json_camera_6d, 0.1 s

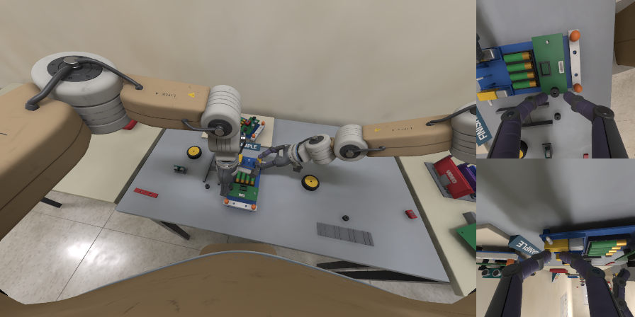R 84 4 637, -64 13 76, -47 72 -51, 11, tips 0 -15 146, 0 13 146. L -28 90 548, 0 58 82, -30 78 -55, 24, tips 0 21 146, 0 -20 146. Base. Head 0 54. Camera 1374, 0 -58 -81
{"right": {"position": [0.084, 0.004, 0.637], "rotation": [0.610, 0.684, 0.400, -0.470, 0.718, -0.513], "gripper": 0.011, "thumb": [0.000, -0.015, 0.146], "index": [0.000, 0.013, 0.146]}, "left": {"position": [-0.028, 0.090, 0.548], "rotation": [0.953, 0.247, -0.177, -0.304, 0.779, -0.549], "gripper": 0.024, "thumb": [0.000, 0.021, 0.146], "index": [0.000, -0.020, 0.146]}, "base": [0.000, 0.000, 0.000], "head": [-0.001, 0.948]}

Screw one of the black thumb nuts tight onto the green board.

{"right": {"position": [0.085, 0.007, 0.640], "rotation": [0.614, 0.684, 0.394, -0.470, 0.718, -0.514], "gripper": 0.011, "thumb": [0.000, -0.015, 0.146], "index": [0.000, 0.013, 0.147]}, "left": {"position": [-0.027, 0.094, 0.551], "rotation": [0.940, 0.273, -0.205, -0.341, 0.769, -0.540], "gripper": 0.024, "thumb": [0.000, 0.020, 0.146], "index": [0.000, -0.020, 0.146]}, "base": [0.000, 0.000, 0.000], "head": [0.001, 0.948]}
